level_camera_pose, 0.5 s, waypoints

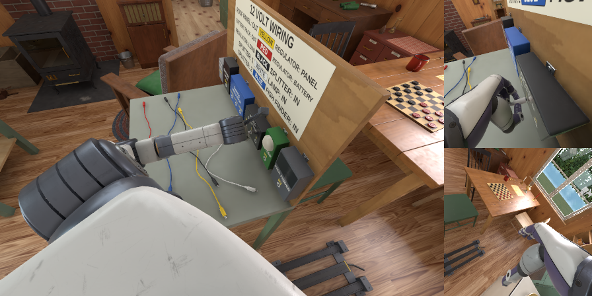R 615 56 -140, 0 100 0, 69 0 72, 96, tips 15 -12 123, 21 106 124, 4 106 125, -13 107 122, -28 104 102. L 94 541 489, 44 89 16, 33 0 -94, 1, tips 16 -35 105, 18 -56 108, 6 -45 62, -10 -43 56, -22 -42 51. Base. Head 44 52. Camera 617, 0 79 62, 100 0 0
R654514215500600500569500572096t500500500i500500500m500500500r500500500l500500500 L523635372544589516533500406001t500500500i500500500m500500500r500500500l500500500 B500500500 E500500

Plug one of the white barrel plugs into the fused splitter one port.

L527635373544588515533500406000t505481489i505520486l501501501
